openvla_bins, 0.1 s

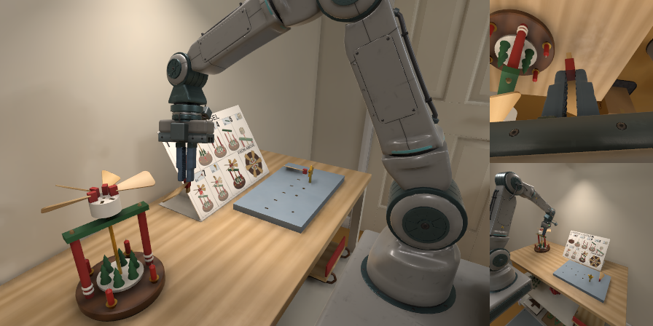R -129 28 677, -3 100 8, 97 5 -25, 9. Base. Camera 544, -1 -92 -40

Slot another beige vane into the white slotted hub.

111 127 115 127 112 122 0 128 128 128
